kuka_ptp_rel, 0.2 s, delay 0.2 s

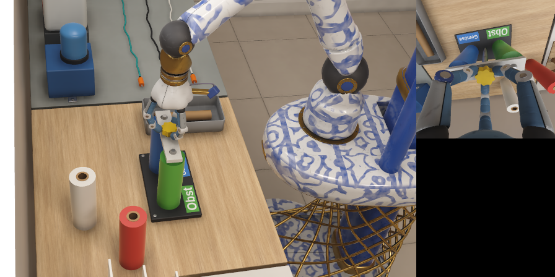R joints 8 22 29 103 -12 58 -34, 488 113 209, 1 0 -100, 52 85 1, 30, tips 0 -24 146, 19 11 146, -20 10 145. Torso joints 457. Base. Camera 597 1152 1212, -14 -70 -70, -99 9 11

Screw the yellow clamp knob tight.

PTP_REL {A1 -3.44, A2 -0.27, A3 -4.41, A4 -0.13, A5 2.15, A6 -0.01, A7 21.09}
GRIP(15.3)
SET_index({index_x 1.5, index_y -1.1, index_z -0.2})
